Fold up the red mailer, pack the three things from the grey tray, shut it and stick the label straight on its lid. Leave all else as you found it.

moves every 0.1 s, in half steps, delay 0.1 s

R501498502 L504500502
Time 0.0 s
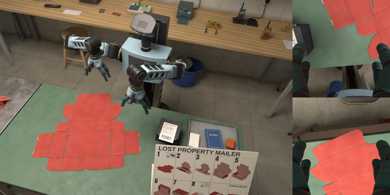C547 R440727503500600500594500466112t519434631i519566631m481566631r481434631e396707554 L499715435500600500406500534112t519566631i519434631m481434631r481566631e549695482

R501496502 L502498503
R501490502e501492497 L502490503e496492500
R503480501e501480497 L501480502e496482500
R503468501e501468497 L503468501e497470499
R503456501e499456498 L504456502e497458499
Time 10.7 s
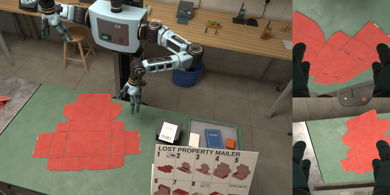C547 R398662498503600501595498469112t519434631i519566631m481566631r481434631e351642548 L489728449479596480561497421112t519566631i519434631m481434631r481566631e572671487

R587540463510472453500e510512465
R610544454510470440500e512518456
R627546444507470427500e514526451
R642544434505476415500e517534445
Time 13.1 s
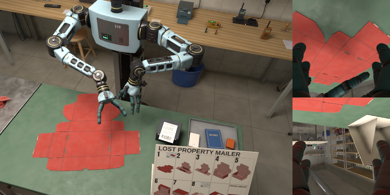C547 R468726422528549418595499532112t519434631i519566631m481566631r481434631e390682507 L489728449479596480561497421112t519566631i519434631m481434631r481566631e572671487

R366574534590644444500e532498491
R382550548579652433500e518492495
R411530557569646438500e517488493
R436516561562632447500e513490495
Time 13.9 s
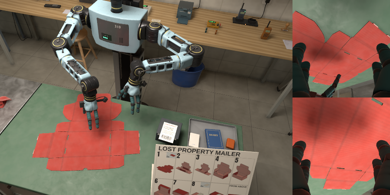C547 R438744435493598483536487408112t519434631i519566631m481566631r481434631e396682506 L489728449479596480561497421112t519566631i519434631m481434631r481566631e572671487

R494492526523540487500e510498497
R498494517512524493500
R499496510
hold
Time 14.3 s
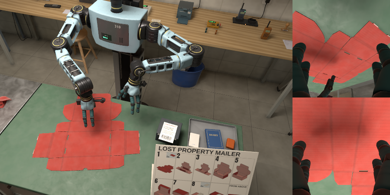C547 R437743440500600499509499400112t519434631i519566631m481566631r481434631e397682505 L489728449479596480561497421112t519566631i519434631m481434631r481566631e572671487

hold
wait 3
R498498505
hold
hold
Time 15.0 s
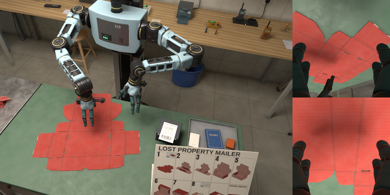C547 R437743440500600500507500400112t519434631i519566631m481566631r481434631e396681506 L489728449479596480561497421112t519566631i519434631m481434631r481566631e572671487

hold
R494524501t500504500i500496500m500496500r500504500 Lt500494500i500506500m500506500r500494500
R490548499t500506502i500490503m500490503r500510503 Lt500488500i500512500m500512500r500488500
R488568495t500504500i500496500m500496500r500504500 Lt500489500i500512500m500512500r500488500
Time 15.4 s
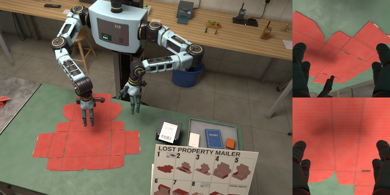C547 R437743441500600500507500400112t519435631i519565631m481565631r481435631e396682506 L489728449479596480561497421112t519564631i519435631m481435631r481565631e572671487

R487572493500498500500t500504499i500497499m500497499r500503499 Lt500494501i500510502m500510502r500490502
R490566494t500502499 Lt500498500i500503500m500503500r500498500
R492556498t500504499i500497499m500497499r500503499 Lt500492501i500511501m500511501r500489501
R493542499t500505501i500493501m500493501r500507501 Lt500481500i500527499m500527499r500473499
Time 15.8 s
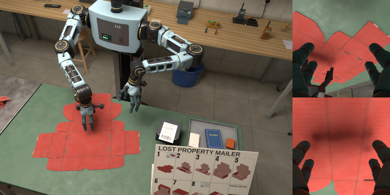C547 R435755439500600501507501400102t519441631i519559631m481559631r481441631e400687506 L489728449479596480561497421090t519554632i519448632m481448632r481552632e572671487

R497532502t500514502i500479503m500479503r500521503 Lt500497500i500505500m500505500r500496500
R497520502t500501500i500499500m500499500r500501500 Lt500508498i500490498m500490498r500510498
R499514503t500496499 Lt500512499
Ri500509498m500510498r500491498
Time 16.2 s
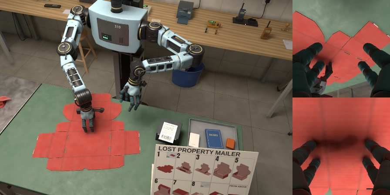C547 R435761439500600500508500400080t519450632i519547633m481547633r481453633e402690507 L489728449479596480561497421073t519547632i519458632m481458632r481543632e572671487

Ri500507498m500507498 Lt500502500
Ri500505499m500506499r500497499 Li500498500m500498500
Ri500504499m500504499r500497499
Rr500497499
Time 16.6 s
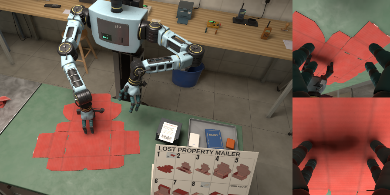C547 R435762439500600500508500400096t519444631i519556631m481557631r481445631e403690507 L489728449479596480561497421089t519553631i519448631m481448631r481552631e572671487

hold
Rr500498500
Rm500499500
R497504504
R497506504500498500500i500499500
R497506504500486500500m500499500
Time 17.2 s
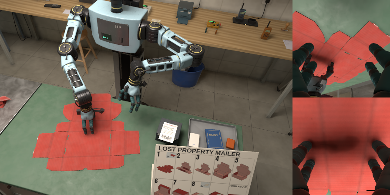C547 R435762439500600500508500400098t519444631i519558631m481558631r481442631e403690507 L489728449479596480561497421090t519553631i519447631m481447631r481552631e572671487

R496506505500470500500r500501500
R495506503500452500500m500498501
R492506502500436500500i500498501
R491506500500422500500r500501500
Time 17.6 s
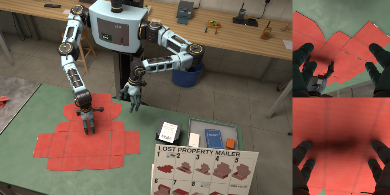C547 R434762439500600500524500403098t519443631i519558630m481558630r481443631e403690507 L489728449479596480561497421090t519553631i519447631m481447631r481552631e572671486

R489506501500414500500m500497501r500502501e501496497
R489506501500410500500i500498501e499494498
R489506501500408500500t499501500
R489506501500408500500i500497501m500497501
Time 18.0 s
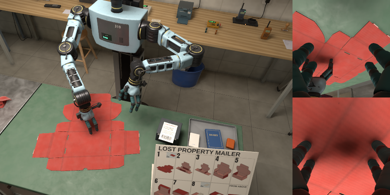C547 R433762438500600500565500424098t519443631i519558631m481557631r481442631e403689506 L489728449479596480561497421090t519553631i519447631m481447631r481552631e572671486

R489506501500408500500
R490506503500408500500t500501501r500503501
R490506503500406500500i500496501
R490508503500406500500r500504500
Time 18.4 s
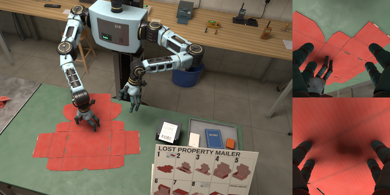C547 R432762438500600500594500466097t519444631i519557631m481556631r481443631e402689506 L489728449479596480561497421090t519553631i519447631m481447631r481552631e572671486

R489508501500406500500r500503500
R489508501500408500500i500497500
R488508500500408500500t499502500
R488508500500408500500e505496497
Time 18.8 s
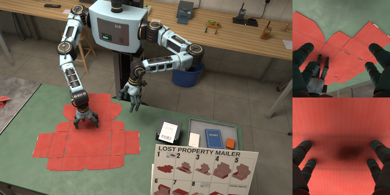C547 R431762438500600500599500517096t519444631i519556631m481556631r481445631e402689506 L489728449479596480561497421090t519553631i519447631m481447631r481552631e572671486

R488508500500406500500
R489508501500406500500
R489508501500408500500t499500500m500498500
R490508503500412500500r500500501
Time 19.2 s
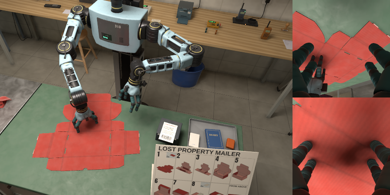C547 R429762437500600500578500563094t519445631i519555631m481556631r481445631e401688506 L489728449479596480561497421090t519553631i519447631m481447631r481552631e572671486

R490508503500418500500
R492508502502428499500i500499501
R494508501502442499500r500501500
R497508502500462500500t500499500m500499501
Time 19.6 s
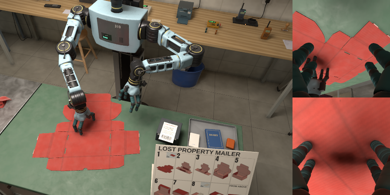C547 R428762437500600500544500590095t518445631i519556631m481555631r481443631e401688506 L489728449479596480561497421090t519553631i519447631m481447631r481552631e572671486

R497508504500478500500r500502500
hold
Rm500500501
hold
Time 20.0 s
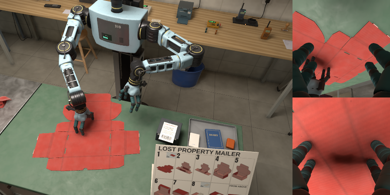C547 R428762437500600500532500595096t518444631i519556631m481555631r481444631e401688506 L489728449479596480561497421090t519553631i519447631m481447631r481552631e572671486

Ri500498500m500501500
R491510508
R482512513500496500500
R467512523500490500500
R450512533501484502500r500502501
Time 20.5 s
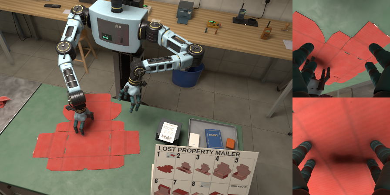C547 R427762437500600500532500595096t518443631i519556631m481556631r481444631e400688506 L489728449479596480561497421090t519553631i519447631m481447631r481552631e572671486

R437512540501478502500t501501501e423498523
R431512544501472502500t501502501e421496526
R431512544500470500500m500499500e423496530
R431512544502466499500r500504501e430498530
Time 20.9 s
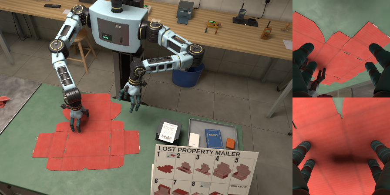C547 R420762442500600500521500598098t518442631i519556631m481557631r481443631e388688509 L489728449479596480561497421090t519553631i519447631m481447631r481552631e572671486

R431512544502466499500t501503500m500498500
R431512544502464499500i500498501
R432512543501466502500
R441512538501468502500
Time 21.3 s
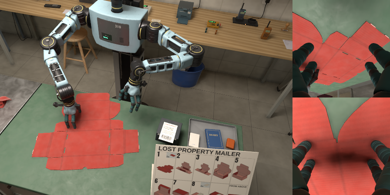C547 R409762448500600500503500600097t519444631i519557631m481556631r481443631e376687514 L489728449479596480561497421090t519553631i519447631m481447631r481552631e572671486

R457512529503476501500m500499501
R474512519502486499500i500497501r500504500
Rt499501501
R492512507i500497501r500505501
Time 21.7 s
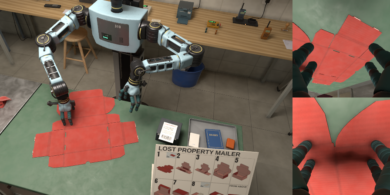C547 R402762452500600500488500599096t519444631i519556631m481556631r481443631e370686518 L489728449479596480561497421090t519553631i519447631m481447631r481552631e572671486

hold
R494512506
R495506507 L496500500501498502500t500496500i500504500m500504500r500497500
R499478514500498500500r500502500 L493508495509484511500t500493501i500511501m500511501r500488501
R509448527497496499500t500505500i500495500m500497500r500504500 L488518491517468522500t500496500i500504500m500504500r500495500
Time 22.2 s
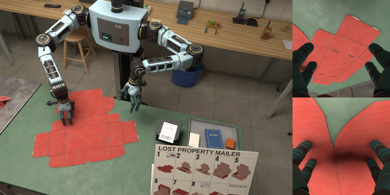C547 R402761452500600500488500599096t519443631i519556631m481555631r481445631e370686519 L489728449479596480561497421088t519552631i519448631m481448631r481552631e572671486

R529440555492496498500t500510501i500484501m500484501r500517501 L487524489523454533500t500496500i500504500m500504500r500497500
R546454582487496498500t500517501i500473500m500472500r500527500e448476543 L487526489525450536500t500496500i500506500m500506500r500494500
R559480605485496497500t500502499i500500499m500499499r500500499 L487528489524448539500t500487500i500521499m500521499r500479499
R563496611485494497500t500505499i500495499m500495499r500505499 L486530487526448538500t500496500i500504500m500504500r500495500
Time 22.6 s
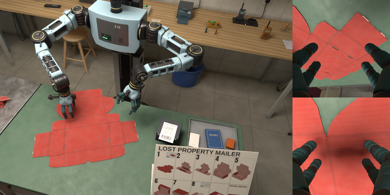C547 R405754459501600496486504599070t518454632i519541632m481542632r481460632e363683523 L486731447468594484575515436075t519546632i519455631m481455631r481545631e573673488

R564502613485494497500t500497499i500509499m500509499r500490499 L486530487526448538500t500496500i500501500m500501500r500499500
R564504613485494497500i500502499m500501499r500498499 L487530485526448538500t500494499i500510499m500510499r500491499
R564504613484494495500t500501500m500502500r500497500 L488530486524448539500t500485497i500525495m500525495r500476495
R567504614484494495500t500504500i500497500m500497500r500503500 L486530487524448539500t500495500i500505500m500505500r500496500
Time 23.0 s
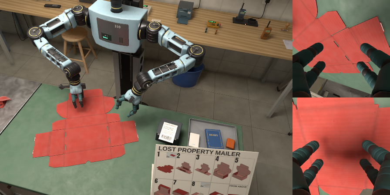C547 R415754476502599486483514598071t518455631i519543631m481543631r481457631e356683531 L484736445453587486584540464057t519537631i519465631m481465631r481535631e575675490

R565504615484496495500i500497500r500503500 L485530490524448539500t500499500i500498500m500498500r500502500
R565504611486496496500t500503500i500493500m500494500r500507500 L486530487526448538500t500499501i500494502m500494502r500506502
R556502599486496496500t500512499i500480498m500480498r500520498 L487526489524452535500
R549502583489496497500t500504500i500494500m500494500r500506500 L490522490519460530500i500499500m500499500
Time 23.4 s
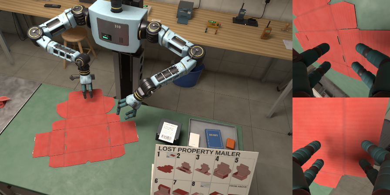C547 R425755494504597477481524595064t518459631i519540631m481540631r481460631e354686536 L481741442439577482579561496041t519530631i519473631m481473631r481527631e576677492

R531500556t500499500i500504500m500503500r500496500 L493514495512474521500
R517500530496498497500t500496500
Rr500494500
R500500504
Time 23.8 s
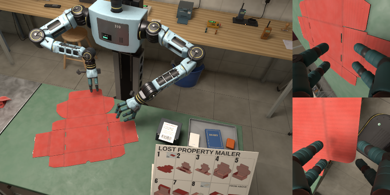C547 R431755505506596472480529594057t518462631i519536631m481535631r481464631e354690537 L480744441433570477569571515040t519528631i519472631m481472631r481528631e576678493

Re500492496
hold
hold
hold
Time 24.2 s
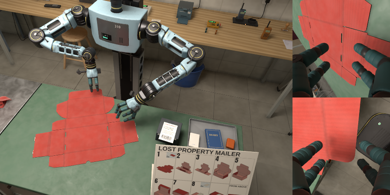C547 R431755505507596472479529593060t518462631i519538631m481537631r481462631e354689537 L480744441433570477569571515040t519528631i519472631m481472631r481528631e577678493

hold
hold
hold
R500502500
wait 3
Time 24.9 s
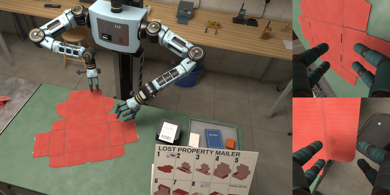C547 R431755505507596472479529593060t518462631i519538631m481537631r481462631e354689536 L480744441433570477569571515040t519528631i519472631m481472631r481528631e577678493

hold
R502526508483500498500
R506550515467500494500
R505554518461500492500
R505538513466500492500
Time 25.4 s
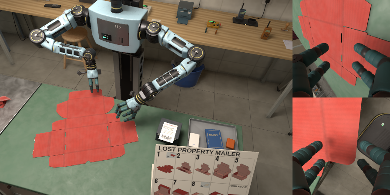C547 R432759505507593465480536591060t518462631i519538631m481538631r481462631e354691538 L480744440433570477569571515040t519528631i519472631m481472631r481528631e577678493

R506520490474500494500
R510510469479500496500t500505500i500495500m500495500r500505500
R508498470
R504488486492500498500t500510500i500490500m500490500r500510500
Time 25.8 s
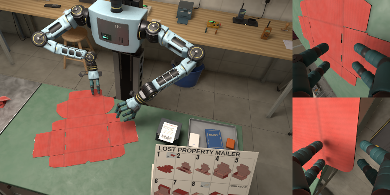C547 R433764504511586450482551584058t518463631i519537631m481537631r481463631e354696542 L480744441433570477569571515040t519528631i519472631m481472631r481528631e577678493

R498478505t500512500i500488500m500488500r500512500
R497470511t500512500i500488500m500488500r500512500
R501454490500500500500t500512500i500488500m500487500r500512500
R507438464503500501500t500512500i500488500m500487500r500512500
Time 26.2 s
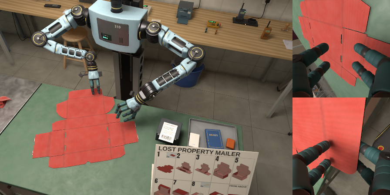C547 R433761503512584447482554582033t518476631i519526631m481525632r481475631e354696543 L480744441433570477569571515040t519528631i519472631m481472631r481528631e577678493

R513422438505500502500t500501499i500497499m500496498r500503499
R516414427508500502500t500506496i500487494m500487493r500512494
R515414429t500515491i500475486m500475485r500524486
R513424442505500502500t500520489i500469481m500469481r500530481
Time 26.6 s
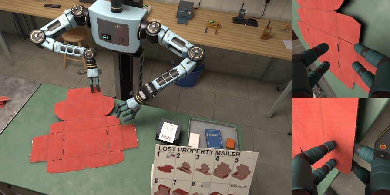C547 R435750495511585449482552584015t518484630i519516630m481515630r481485630e355690536 L480744440433570477569571515040t519528631i519472631m481472631r481528631e577678493

R509448463t500514493i500477486m500477486r500525485
Rt500511495i500480489m500479488r500523487
hold
hold
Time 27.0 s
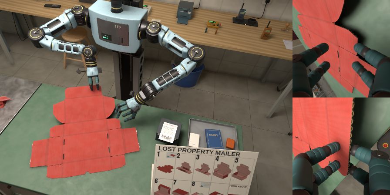C547 R437740487511587451482550585000t518492626i519507626m481507626r481491626e357684531 L480744440433570477569571515040t519528631i519472631m481472631r481528631e577678493

Ri500480488m500479487
hold
L498516508
L496548518500502500500
Rr500523486 L492568523
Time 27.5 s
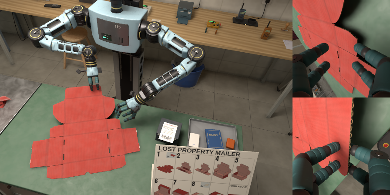C547 R437740487511587451482550585000t518491626i519507627m481507626r481491627e357684531 L480744441433570477569571515040t519528631i519472631m481472631r481528631e577679493

L487570517
L473552506e470520471
L460532498e465518467
R498516508 L453514494
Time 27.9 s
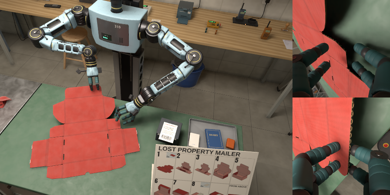C547 R437740487511587451482550585000t518492626i519507627m481507626r481491627e357684531 L477755443432570478569571515040t519528631i519472631m481472631r481528631e574682491

R495542516497500499500 L458504494
R496568525 L469498497
R493580529495500498500
R496576525t500506498i500490495m500489494r500512494
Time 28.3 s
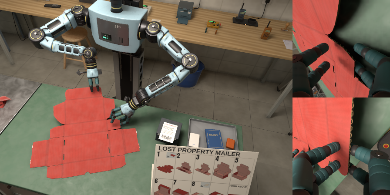C547 R436745488511586450482551584000t518492626i519507627m481507627r481491627e357687532 L471757442432570478569571515040t519528631i519472631m481472631r481528631e569685486

R499562514t500499500i500499500m500499500r500501500
R498538517503498501500t500498500i500502500m500502500r500498500 Lr500499499
R495514535505498502500t500496500i500503499m500503499r500496500
R492480534521500504500t500499500i500499499m500499499r500499500
